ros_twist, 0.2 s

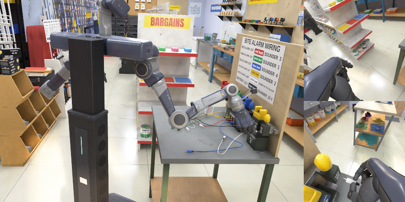R 238 -737 122, 40 -33 -85, -85 -49 -21, 1, tips 19 36 106, 18 57 109, 6 45 62, -10 44 55, -22 42 51. L 375 287 181, 4 -26 -97, -98 -17 0, 72, tips 15 12 123, 15 -106 124, 6 -44 74, -10 -40 66, -21 -39 59. Base. Camera -1003 -763 661, 85 40 -33, 44 -90 5

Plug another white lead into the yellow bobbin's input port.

right_twist: {linear: {x: 0.017, y: -0.031, z: 0.004}, angular: {x: 0.00, y: 0.00, z: 0.00}}
right_gripper: {position: 0.000}
right_thumb: {thumb_x: 0.000, thumb_y: 0.000, thumb_z: 0.000}
right_index: {index_x: 0.000, index_y: 0.000, index_z: 0.000}
right_middle: {middle_x: 0.000, middle_y: 0.000, middle_z: 0.000}
right_ring: {ring_x: 0.000, ring_y: 0.000, ring_z: 0.000}
right_little: {little_x: 0.000, little_y: 0.000, little_z: 0.000}
left_twist: {linear: {x: 0.000, y: 0.000, z: 0.000}, angular: {x: 0.00, y: 0.00, z: 0.00}}
left_gripper: {position: 0.072}
left_thumb: {thumb_x: 0.000, thumb_y: 0.000, thumb_z: 0.000}
left_index: {index_x: 0.000, index_y: 0.000, index_z: 0.000}
left_middle: {middle_x: 0.000, middle_y: 0.000, middle_z: 0.000}
left_ring: {ring_x: 0.000, ring_y: 0.000, ring_z: 0.000}
left_little: {little_x: 0.000, little_y: 0.000, little_z: 0.000}
cmd_vel: {linear: {x: 0.000, y: 0.000}, angular: {z: 0.00}}
